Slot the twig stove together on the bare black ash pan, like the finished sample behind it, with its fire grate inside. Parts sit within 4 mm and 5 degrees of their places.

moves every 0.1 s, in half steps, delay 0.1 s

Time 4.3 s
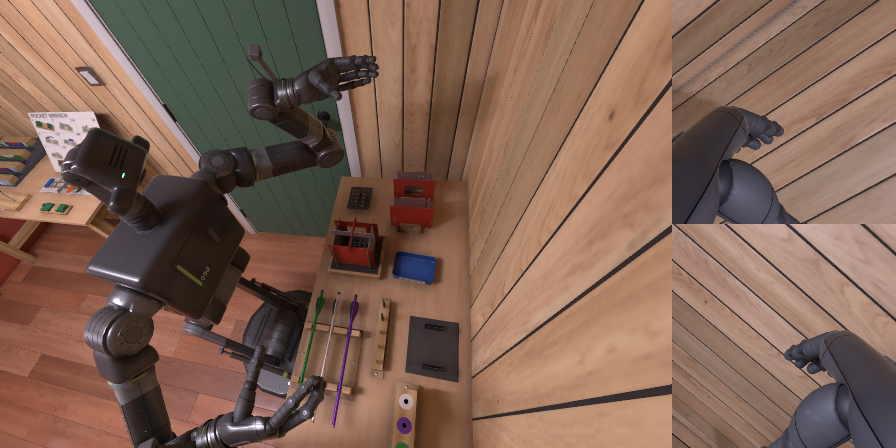C555 R455633271544489589587481455096t515488623i521606624m504606625r487607622l472604602e362705232 L492594398577488438438502422096t515512623i521394624m504394625r487393622l472396602e460671433

B507443488
B507451489
B506459491
B504471494
B502484497
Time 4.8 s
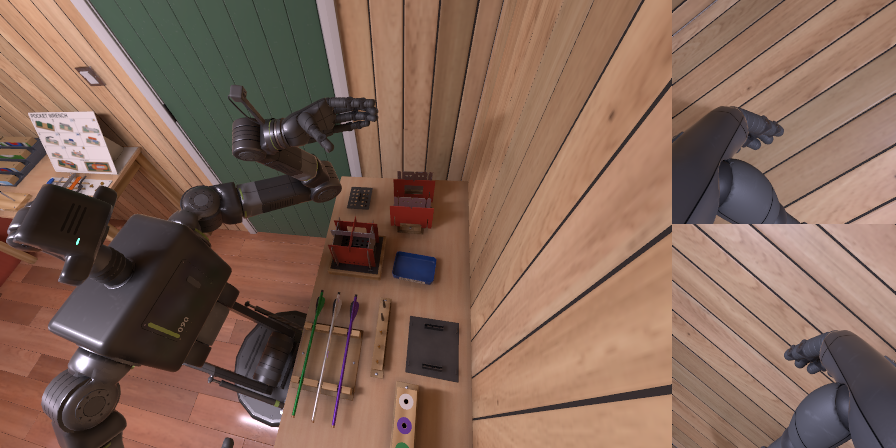C555 R447634239548489587585481451096t515488623i521606624m504606625r487607622l472604602e353705206 L489594364575488435435503424096t515512623i521394624m504394625r487393622l472396602e459671403

hold
hold
hold
hold
hold
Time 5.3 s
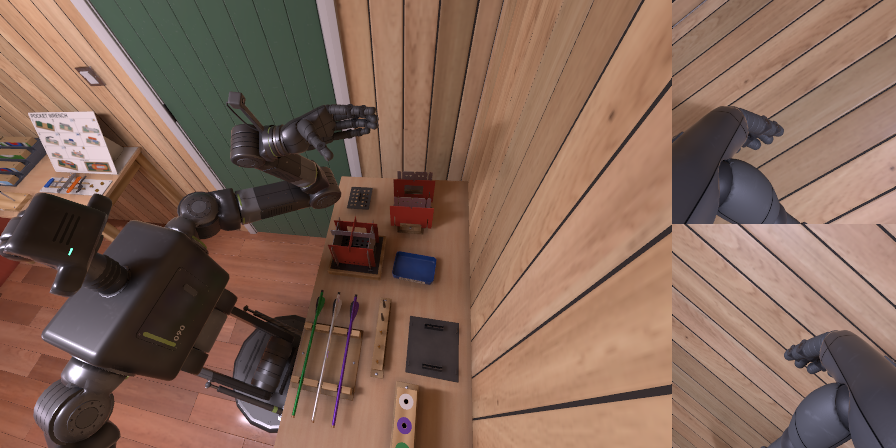C555 R446633237548490587585480451096t515488623i521606624m504606625r487607622l472604602e352705202 L489594362575488435434502425096t515512623i521394624m504394625r487393622l472396602e458672399

hold
hold
hold
hold
hold
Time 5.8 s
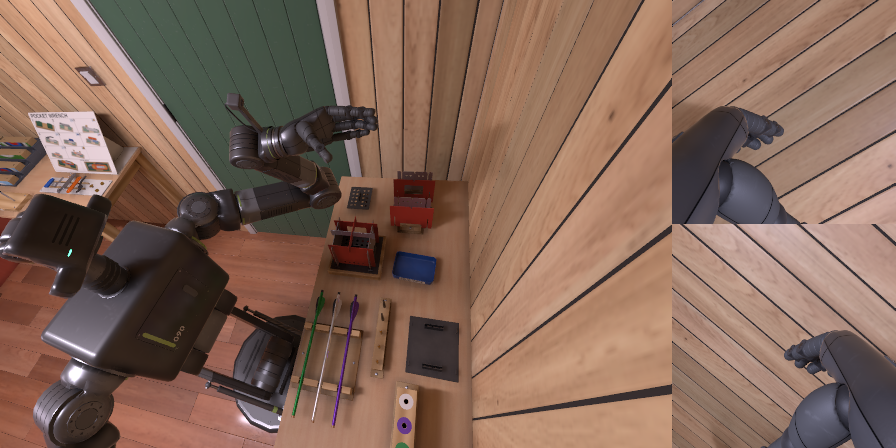C555 R446634235548489587585481451096t515488623i521606624m504606625r487607622l472604602e351705202 L489594361575488434434502425096t515512623i521394624m504394625r487393622l472396602e458671398

Le497498508
Le484488541
Le469476574
Le460466585
Le455460584
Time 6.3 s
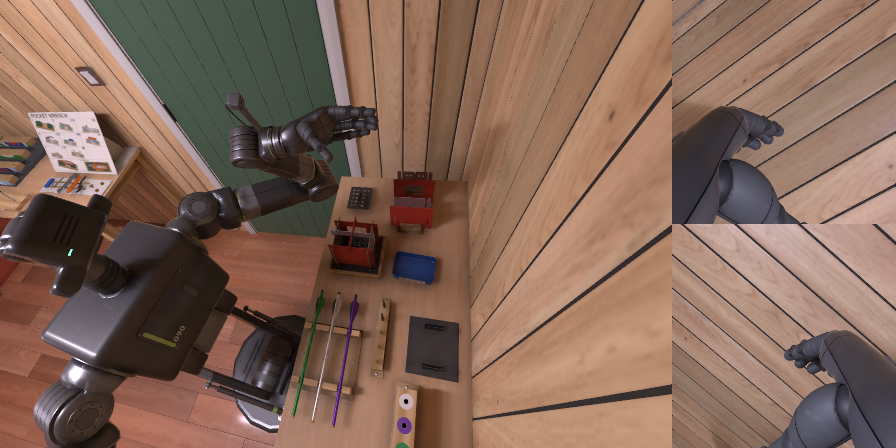C555 R446634235548489587585481451096t515488623i521606624m504606625r487607622l472604602e352705202 L489594361575488435434502425096t515512623i521394624m504394625r487393622l472396602e455669406

Le451456580
Le450454572
Le448452566
Le449452556
Le450450548
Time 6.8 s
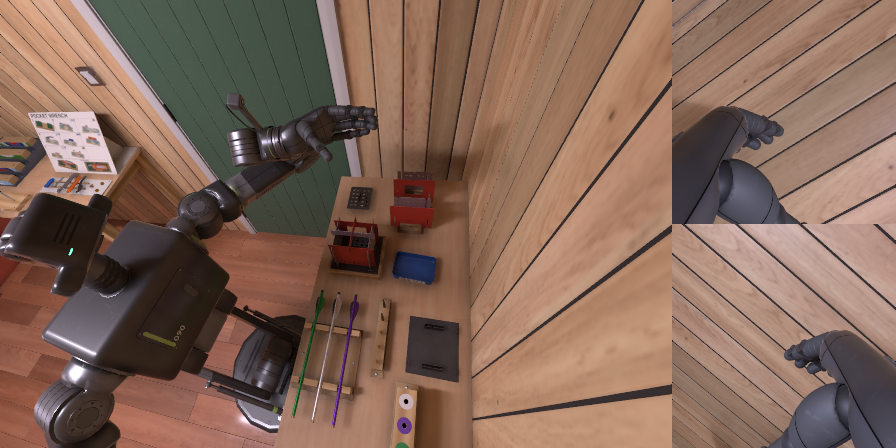C555 R446633236548489587585481451096t515488623i521606624m504606625r487607622l472604602e352705202 L489594361575488435434502425096t515512623i521394624m504394625r487393622l472396602e443658426

Le456460540
Le463462529
Le470466521
Re500500500 Le472474518
Le470474517
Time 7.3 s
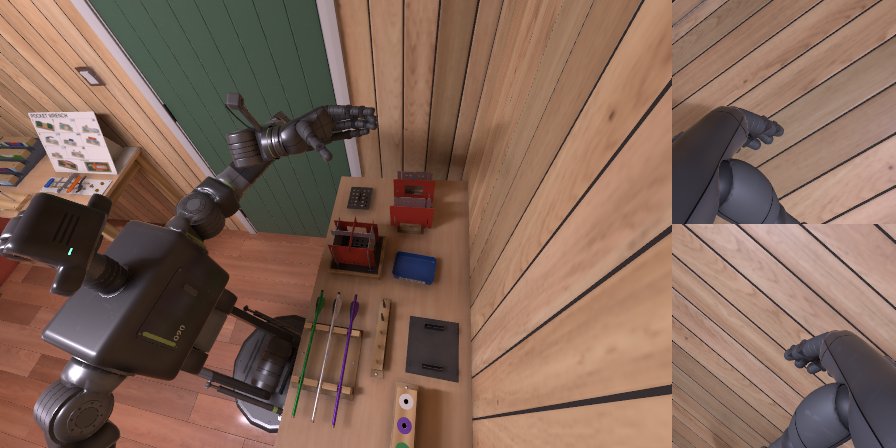C555 R446633236548489587585481451096t515488623i521606624m504606625r487607622l472604602e352705202 L488594361575488435434502425096t515512623i521394624m504394625r487393622l472396602e433648434

Re498498500 Le475476516
Le481484510
Le483486509
hold
Le488488505
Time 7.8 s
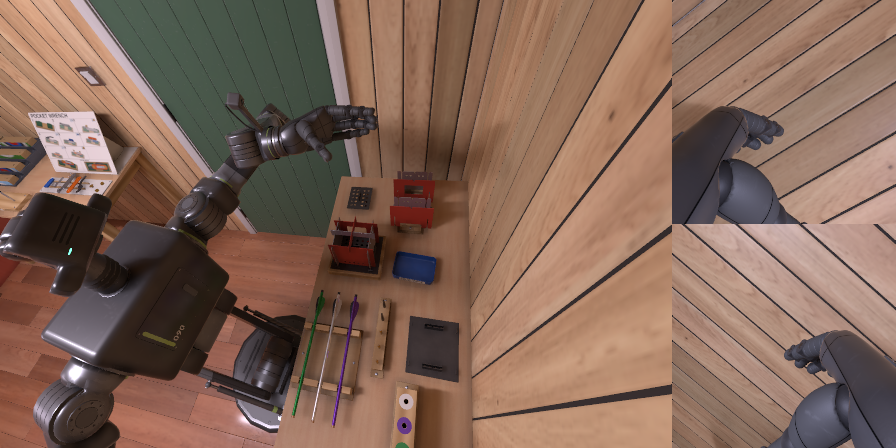C555 R446633236548489587585481451096t515488623i521606624m504606625r487607622l472604602e351704202 L488594361574488434434502425096t515512623i521394624m504394625r487393622l472396602e427642438

hold
Le488490505
hold
hold
hold
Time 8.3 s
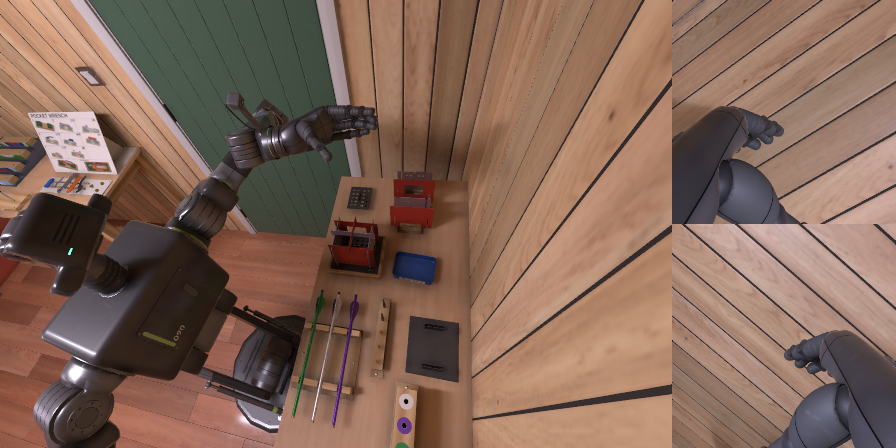C555 R446634236548489587585481451096t515488623i521606624m504606625r487607622l472604602e351705202 L488594361574488434434503425096t515512623i521394624m504394625r487393622l472396602e425640439

hold
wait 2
Li501500500m501500500r500516501l500505502
Li502500500r500543492l502529507
Li502500500m502500500r502562465l506558491
Lr503547448l507558463
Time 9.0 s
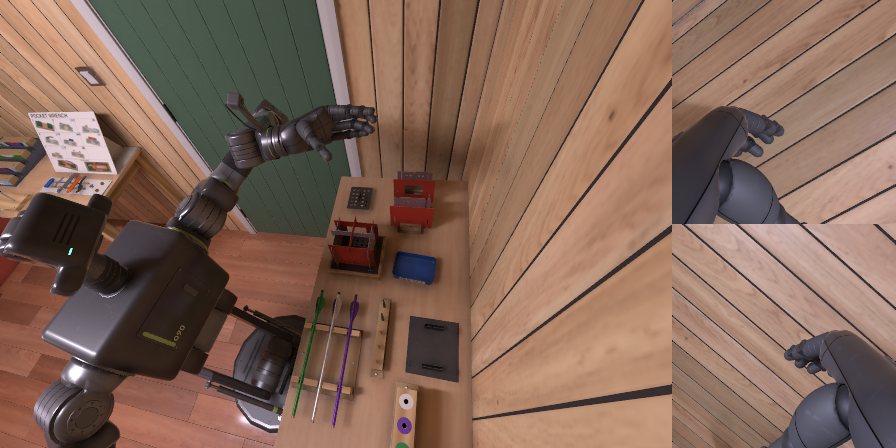C555 R446633236548489587585481451096t515488623i521606624m504606625r487607622l472604602e351704202 L488594361574488434434502425096t515512623i522395624m505394625r487413622l472406606e425640439

Ll505532455
Ll501507468
Ll500500490
L502500500t500499500i500505501m500502500r500499496l500499495
L507518511503498506500t500493501i500510501m500507500
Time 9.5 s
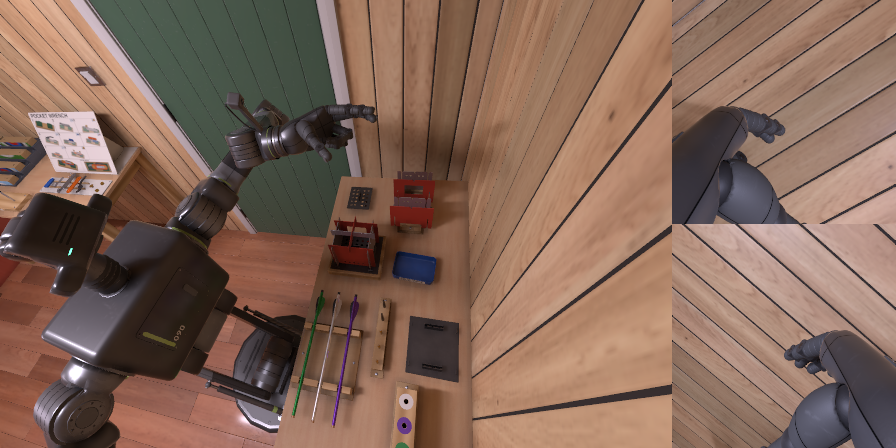C555 R446633236548489587585481451096t515488623i521606624m504606625r487607622l472604602e351704202 L488594361574488434434502425096t515512623i523394624m506394625r490460570l479462562e425640439

L514542525509496517500t500489501i501514501m500512500
L522562544516492529500t500485501i501512500m500512500r500500499
L533574561521490538500t500487500i500511500m500512500
L540580572526488544500t500488500i500511500m500512500
L542582576528488549500t500487500i500512500m500512500
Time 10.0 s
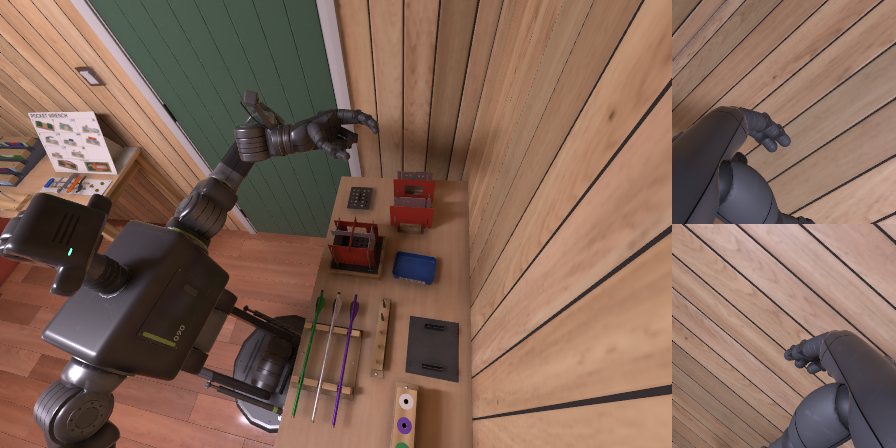C555 R446633236548489587585481451096t515488623i521606624m504606625r487607622l472604602e351704202 L493606370578508438438498422071t515496624i524412626m506409625r490460566l478461560e419644442

L544582576528488549500t500487500i500511500m500512500
L546582576526486548500t500489500i500512500m500512500
L546582574528486549500t500491500i500506500m500512500
L546582574528486549500t500492500i500506500m500505500
L546582574528486549500t500497500m500505500
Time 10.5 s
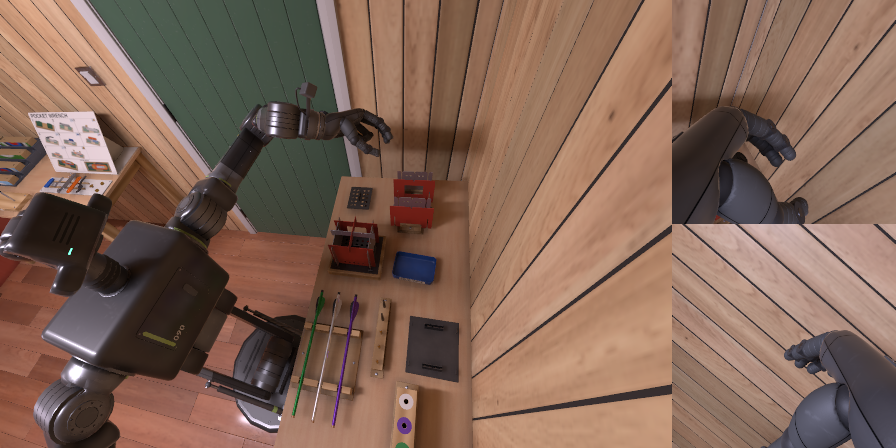C555 R446633236548489587585481451096t515488623i521606624m504606625r487607622l472604602e351704202 L503630391570554454449493414035t515479624i524430626m506428625r490460566l478461560e417645443

L546584572528486549500t500497500
L548586572528486549500t500496499i500503499m500504499r500500499
L548586572526486548500t500499500i500500499m500501500
L548588570526488546500i500499500e545490472
L546588568526488544500e549488468
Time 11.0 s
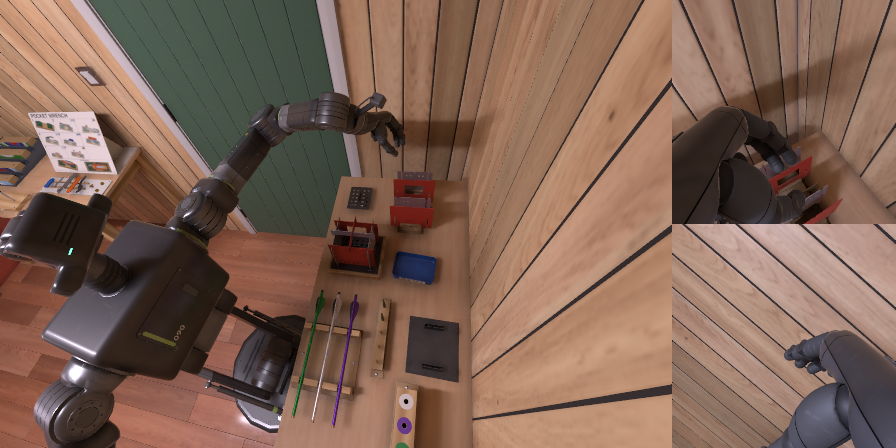C555 R446633236548489587585481451096t515488623i521606624m504606625r487607622l472604602e351704202 L514654412541588477463493407024t515473624i524434625m506434625r490460566l478461560e425644439

L546590568528488545500
L544594568526488542500
L545598564527488540500
L543600562525488538500r500500501
L538596553523490534500
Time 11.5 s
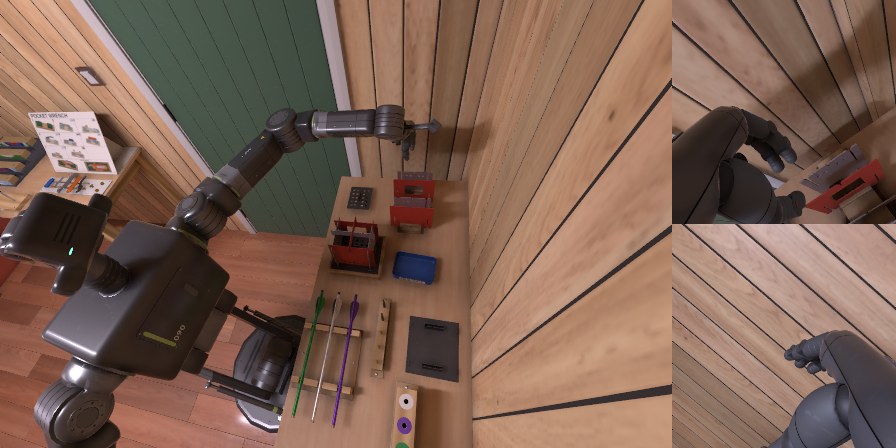C555 R446633236548489587585481451096t515488623i521606624m504606625r487607622l472604602e351704202 L524679431503600500474501404026t515474624i524432625m506433625r490460566l478461560e440643428

L532592547519492530500
L525586534514494521500
L516578523511496513500
L509556513507498507500
L504528504
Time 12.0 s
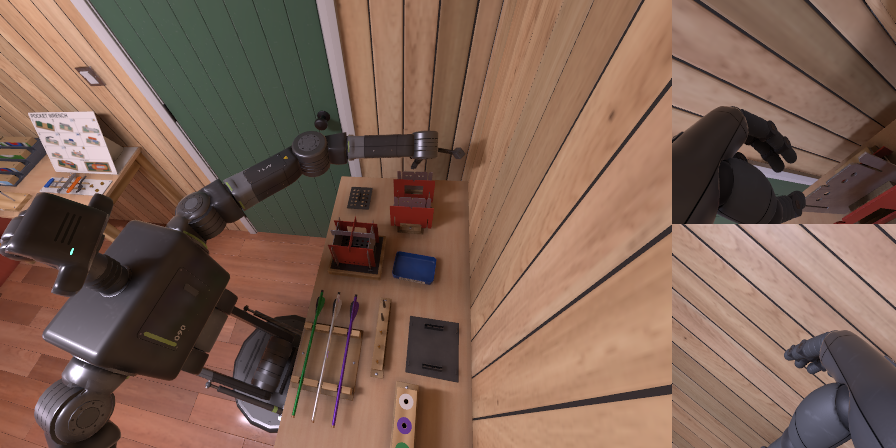C555 R446634236548489587585481451096t515488623i521606624m504606625r487607622l472604602e351704202 L530703443477597513479508403026t515474624i524432625m506433625r490460566l478461560e456651410

hold
hold
hold
hold
hold
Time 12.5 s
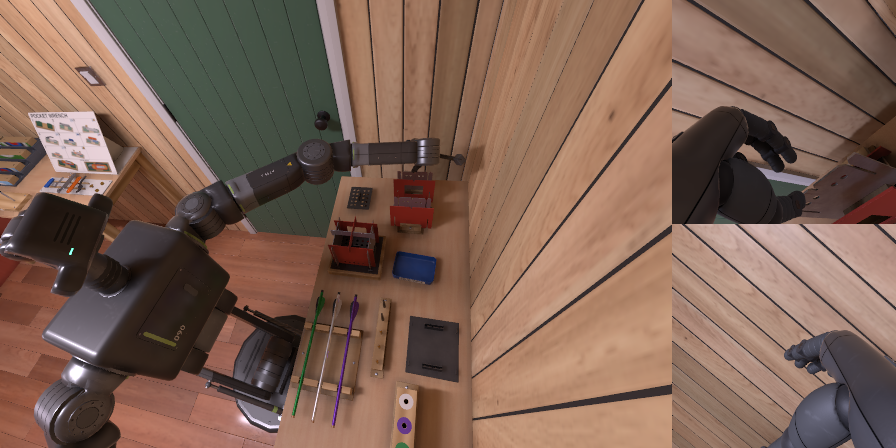C555 R446633236548489587585481451096t515488623i521606624m504606625r487607622l472604602e351704202 L531707444476596515479510403026t515474624i524432625m506433625r490460566l478461560e458653406

L498494498
hold
L498494498
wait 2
L499520492t500498500i500502500m500502500
L501542488500502498500t500495500i500505500m500505500
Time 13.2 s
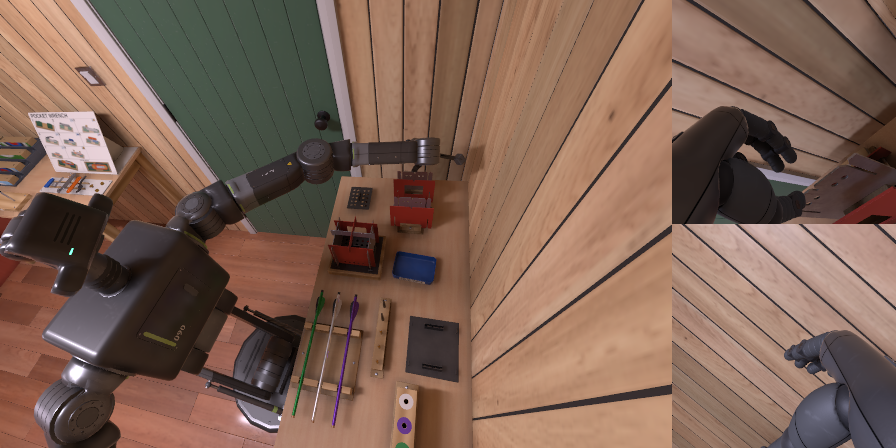C555 R446634236548489587585481451096t515488623i521606624m504606625r487607622l472604602e351704202 L531707444476596515479510403026t515474624i524432625m506433625r490460566l478461560e458653407

L501548490t500495500i500505500m500505500
L498540496t500495500i500505500m500505500
L498528498t500495500i500505500m500505500
L498516498t500496500i500505500m500505500
L498506498t500496500i500506500m500505500
